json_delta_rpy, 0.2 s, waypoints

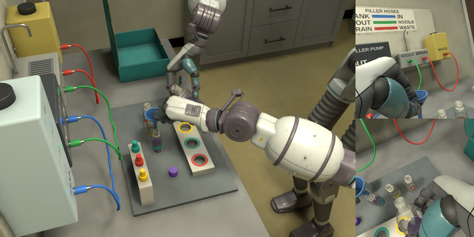R 601 -60 128, 1 69 -73, 70 -53 -49, 46, tips 22 24 153, 30 91 154, 6 91 155. L 711 57 159, 40 -57 -72, -79 19 -58, 0, tips 22 -50 153, 25 -67 155, 9 -54 81. Base. Camera 890 853 901, -20 -71 -67, -96 29 -2

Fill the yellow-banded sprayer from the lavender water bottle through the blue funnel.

{"right": {"position": {"x": -0.2, "y": 0.2, "z": 0.2}, "rotation": {"roll": 0.0, "pitch": 0.1, "yaw": 0.0}, "grip": 0.26, "thumb": {"thumb_x": 3.2, "thumb_y": 38.3, "thumb_z": -11.1}, "index": {"index_x": -0.5, "index_y": -25.5, "index_z": -6.9}, "middle": {"middle_x": 0.7, "middle_y": -14.3, "middle_z": -4.1}}, "left": {"position": {"x": -2.0, "y": -41.2, "z": 15.0}, "rotation": {"roll": 1.2, "pitch": 2.1, "yaw": 0.1}, "grip": 0.01, "thumb": {"thumb_x": 1.1, "thumb_y": -10.5, "thumb_z": -3.3}, "index": {"index_x": 1.6, "index_y": 10.1, "index_z": -3.4}, "middle": {"middle_x": -0.1, "middle_y": -1.0, "middle_z": -1.5}}, "base": {"forward": -0.2, "left": 0.2, "turn_left": 0.0}}
